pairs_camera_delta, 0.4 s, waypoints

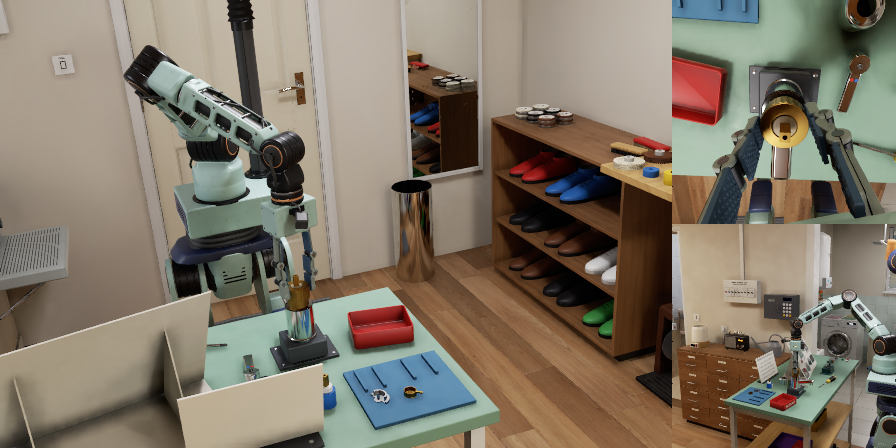R -80 122 1516, 8 93 37, -81 28 -53, 48. Base. Camera 838, -8 -92 -37

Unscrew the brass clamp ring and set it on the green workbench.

position x=+0 y=-71 z=-17 rotation rx=+0.4 ry=+3.5 rz=+1.3 grip=-12 | base forward=+0 left=+0 turn_left=+0.0
